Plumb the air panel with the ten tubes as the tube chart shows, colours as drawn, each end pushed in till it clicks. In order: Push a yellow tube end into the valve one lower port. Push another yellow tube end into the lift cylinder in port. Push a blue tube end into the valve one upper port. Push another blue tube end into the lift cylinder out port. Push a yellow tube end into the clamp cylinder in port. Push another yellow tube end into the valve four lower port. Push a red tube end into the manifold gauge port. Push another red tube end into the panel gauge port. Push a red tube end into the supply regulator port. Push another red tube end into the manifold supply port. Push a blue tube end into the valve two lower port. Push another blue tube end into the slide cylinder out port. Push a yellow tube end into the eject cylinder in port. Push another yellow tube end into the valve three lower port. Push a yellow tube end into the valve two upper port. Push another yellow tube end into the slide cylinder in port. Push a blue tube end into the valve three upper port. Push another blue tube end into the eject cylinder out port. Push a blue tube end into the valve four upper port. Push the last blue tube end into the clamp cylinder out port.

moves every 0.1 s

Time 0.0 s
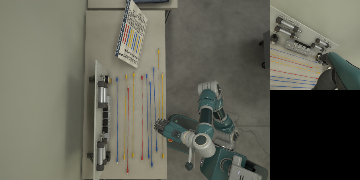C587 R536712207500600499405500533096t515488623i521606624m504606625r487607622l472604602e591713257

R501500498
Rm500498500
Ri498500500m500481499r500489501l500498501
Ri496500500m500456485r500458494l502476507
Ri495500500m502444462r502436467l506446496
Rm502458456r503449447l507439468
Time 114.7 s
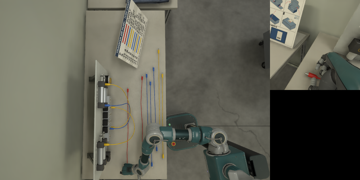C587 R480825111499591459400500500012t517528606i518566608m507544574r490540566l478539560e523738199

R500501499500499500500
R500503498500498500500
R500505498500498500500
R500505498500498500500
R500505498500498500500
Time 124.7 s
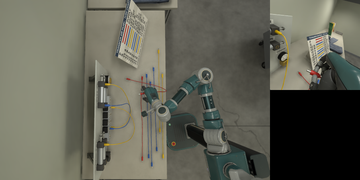C587 R505764257461591511486483598000t518535606i519556608m507545563r490543556l479538554e590738278

R488522487
hold
hold
hold
hold
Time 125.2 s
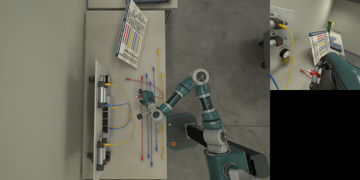C587 R502770254461591512489482598000t518535606i519556608m507545563r490543556l479538554e585736277

hold
R501499498
R501499497
hold
hold
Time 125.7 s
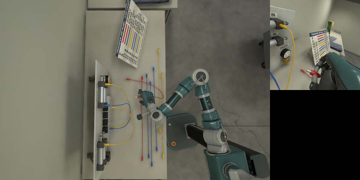C587 R502770253461591512489482598000t518535606i519556608m507545563r490543556l479538554e585735277

hold
R492516491500503500500
R482533482501505500500
R477540477501506500500e457484482
R477539478501506500500e456489479
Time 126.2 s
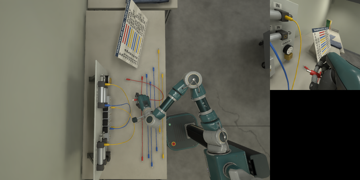C587 R495782247462591515495482598000t518535606i519556608m507545563r490543556l479538554e572731272

R478537479501506500500e456494475
R480539479501506500500
R478537480501506501500
R477536483500506500500
R475531492
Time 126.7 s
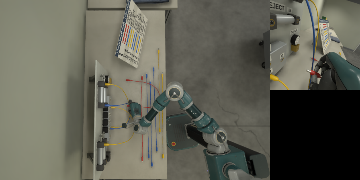C587 R482802237464591521507480598000t518535606i519556608m507545563r490543556l479538554e549732256

R475523502500501500500
R476515512501499500500
R476509518500497500500
R477506520500496501500
R479504520500496501500
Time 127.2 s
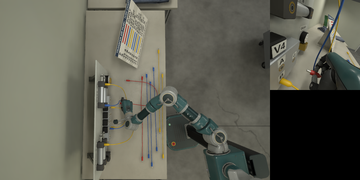C587 R468811244464591521505479598000t518535606i519556608m507545563r490543556l479538554e544735251

R485502515500497500500
R491500509
R497499504
hold
hold
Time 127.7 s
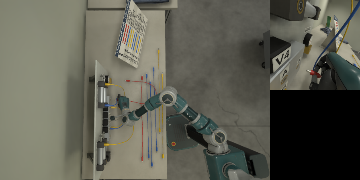C587 R463812249464591520502480598000t518535606i519556608m507545563r490543556l479538554e544736251

R501499499
hold
R499499499
R495499499500500499500
R490499499500500498500
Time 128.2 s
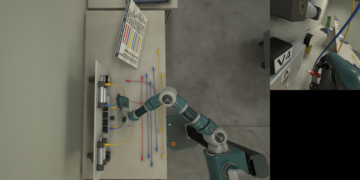C587 R462812249464591520502480598000t518535606i519556608m507545563r490543556l479538554e543736250

R489499499500501497500
R490499499
R493499499
R496499500
R498499499500500500500
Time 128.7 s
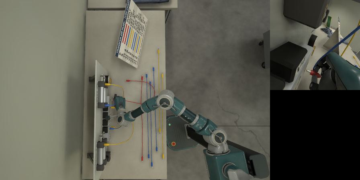C587 R457812249467592520503480598000t518535606i519556608m507545563r490543556l479538554e540737246

R498499499
R497499499
R497499499
R497499499
R497498498
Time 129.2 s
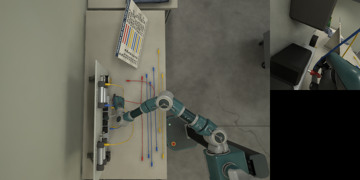C587 R455812249467592520503480598000t518535606i519556608m507545563r490543556l479538554e539738245

R498498498
hold
hold
hold
R498499498
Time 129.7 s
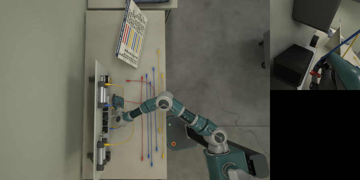C587 R455812249467592520503480598000t517535606i519556608m507545563r490543556l479538554e538738244

R496499497
R494499496
R493499496
R493499496
R492499496
